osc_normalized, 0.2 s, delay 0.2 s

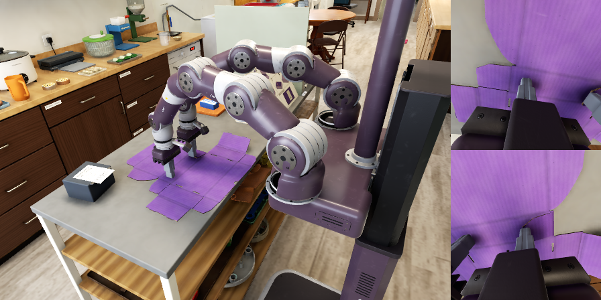R 554 -31 28, 0 0 -100, 1 -100 0, 0. L 554 105 15, 0 0 -100, 1 -100 0, 0. Base. Camera -114 739 673, 47 -71 -53, -85 -53 -5

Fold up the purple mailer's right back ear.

[-0.002, -0.004, 0.004, 0.000, 0.000, 0.000, 1.00, 0.002, 0.133, 0.057, 0.000, 0.000, 0.000, 0.99, 0.000, 0.000, 0.000]
